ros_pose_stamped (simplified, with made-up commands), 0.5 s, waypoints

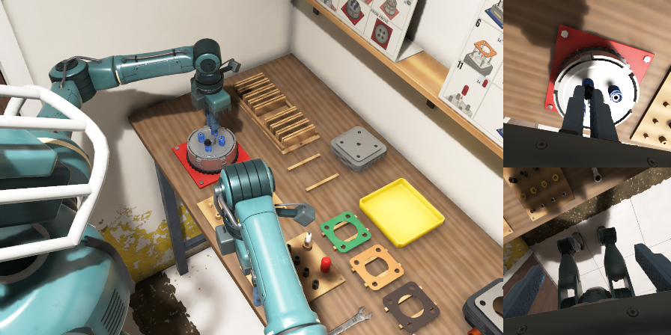R 349 -49 288, 0 0 -100, 0 -100 0, 110. L 429 481 99, 1 0 -100, 27 -96 0, 9. Base. Camera 214 -482 1047, 21 63 -75, 95 -32 0
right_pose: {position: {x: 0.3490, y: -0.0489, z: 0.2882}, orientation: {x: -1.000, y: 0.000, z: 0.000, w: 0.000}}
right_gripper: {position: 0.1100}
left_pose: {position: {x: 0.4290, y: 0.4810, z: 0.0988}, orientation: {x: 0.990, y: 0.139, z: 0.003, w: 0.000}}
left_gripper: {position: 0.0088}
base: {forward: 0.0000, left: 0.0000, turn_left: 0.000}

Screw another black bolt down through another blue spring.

right_pose: {position: {x: 0.3492, y: -0.0484, z: 0.2883}, orientation: {x: -1.000, y: 0.000, z: 0.000, w: 0.000}}
left_pose: {position: {x: 0.4297, y: 0.4822, z: 0.0989}, orientation: {x: 0.987, y: 0.159, z: 0.003, w: 0.000}}
left_gripper: {position: 0.0238}
base: {forward: 0.0001, left: 0.0000, turn_left: 0.000}
